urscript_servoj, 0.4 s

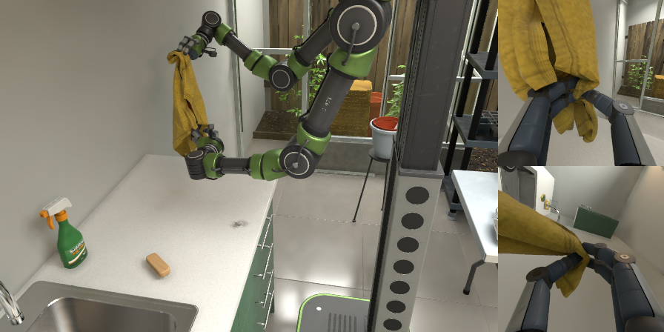R joints 12 36 90 59 -104 -84, 654 -114 652, 3 100 6, -39 -5 92, 0, tips 0 -5 141, 12 8 144, -12 7 144. L joints -10 14 67 90 -86 -21, 603 -81 389, 55 -83 12, -81 -56 -17, 0, tips 0 4 142, 12 -7 145, -12 -6 144. Torso joints 845. Base. Camera 104 1168 994, 22 -84 -50, -97 -23 -5
servoj([0.2174, 0.6202, 1.5720, 1.0347, -1.8085, -1.4681]) # right
rq_move(255) # right
set_thumb([0.000, -0.005, 0.141]) # right
set_index([0.012, 0.008, 0.144]) # right
set_middle([-0.012, 0.007, 0.144]) # right
servoj([-0.1688, 0.2455, 1.1731, 1.5624, -1.4992, -0.3654]) # left
rq_move(255) # left
set_thumb([0.000, 0.004, 0.142]) # left
set_index([0.012, -0.007, 0.145]) # left
set_middle([-0.012, -0.006, 0.144]) # left
set_torso([0.845])
set_base([0.000, 0.000, 0.0000])

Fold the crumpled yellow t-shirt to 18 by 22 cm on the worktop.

servoj([0.2370, 0.5039, 1.7543, 0.9481, -1.7802, -1.2277]) # right
set_thumb([0.000, 0.016, 0.128]) # right
set_index([0.012, -0.011, 0.134]) # right
set_middle([-0.012, -0.012, 0.134]) # right
servoj([-0.1167, 0.0459, 1.5656, 1.3611, -1.3712, -0.3084]) # left
set_thumb([0.000, -0.019, 0.127]) # left
set_index([0.012, 0.013, 0.134]) # left
set_middle([-0.012, 0.014, 0.134]) # left
set_base([0.000, 0.000, -0.0001])
